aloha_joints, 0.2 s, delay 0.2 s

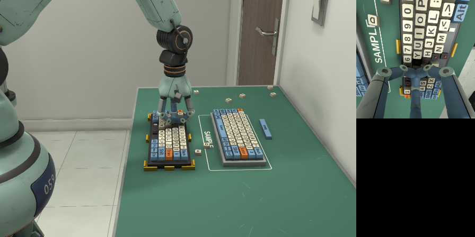R joints -32 38 108 -4 31 -119, 404 255 42, 0 0 -100, -90 44 0, 0, tips 0 -7 132, 6 3 132, -5 3 132. Torso joints 317. Base. Camera 379 -752 540, 3 90 -43, 100 -4 0
[-0.551, 0.655, 1.887, -0.074, 0.533, -2.069, 0.00, 0.000, -0.007, 0.132, 0.006, 0.003, 0.132, -0.005, 0.003, 0.132, 0.317, 0.000, 0.000, 0.000]

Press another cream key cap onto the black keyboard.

[-0.554, 0.595, 1.886, -0.067, 0.596, -2.074, 0.00, 0.000, 0.000, 0.128, -0.004, -0.002, 0.125, 0.005, -0.003, 0.125, 0.318, 0.000, 0.000, 0.000]
